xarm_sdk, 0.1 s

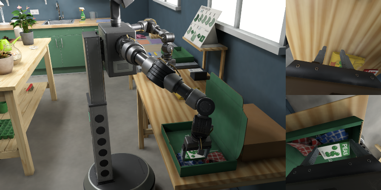R 246 -762 884, 2 26 -97, -99 11 1, 98. L 474 199 931, -2 -14 -99, 99 -11 0, 44. Base. Camera -238 -1686 1658, 23 88 -41, 96 -27 -2
right.set_servo_cartesian([246.0, -761.8, 884.0, 179.5, 14.8, -96.3])
right.set_gripper_position(755)
left.set_servo_cartesian([474.5, 199.3, 931.4, -180.0, 7.9, 83.7])
left.set_gripper_position(343)
base.move(0.0, 0.0, 0.0)

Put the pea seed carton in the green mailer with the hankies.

right.set_servo_cartesian([245.1, -762.9, 872.8, 179.6, 14.8, -96.2])
right.set_gripper_position(715)
left.set_servo_cartesian([474.4, 199.4, 931.4, -179.9, 7.9, 83.7])
base.move(-0.1, 0.0, 0.0)
